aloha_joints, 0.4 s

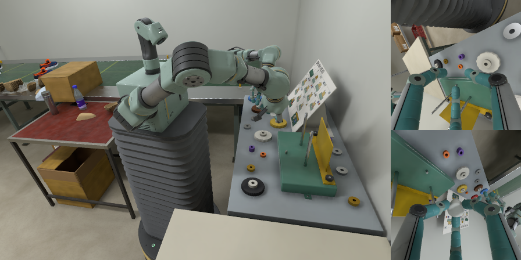R joints 129 13 -136 89 -16 46 71, 517 56 263, -2 63 -77, -47 68 57, 27, tips 0 -21 146, 19 10 145, -18 10 146. L joints 81 65 -68 106 -88 101 117, 422 243 206, -11 -61 -78, -30 77 -56, 39, tips 0 28 146, 24 -14 147, -24 -14 147. Torso joints 358. Base. Camera 590 -799 736, -38 75 -54, 92 39 -10
[1.410, 1.140, -1.182, 1.857, -1.544, 1.756, 2.042, 0.28, 0.000, 0.028, 0.146, 0.024, -0.014, 0.147, -0.024, -0.014, 0.147, 2.259, 0.221, -2.374, 1.560, -0.272, 0.810, 1.244, 0.19, 0.000, -0.021, 0.146, 0.019, 0.010, 0.145, -0.018, 0.010, 0.146, 0.358, 0.000, 0.000, 0.000]

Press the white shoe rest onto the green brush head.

[1.642, 1.186, -1.356, 2.091, -1.955, 2.063, 1.961, 0.28, 0.000, 0.028, 0.146, 0.024, -0.014, 0.146, -0.024, -0.014, 0.147, 2.282, -0.116, -2.415, 1.200, -0.681, 1.285, 1.405, 0.09, 0.000, -0.012, 0.141, 0.008, 0.004, 0.140, -0.008, 0.004, 0.140, 0.358, 0.000, 0.000, 0.000]
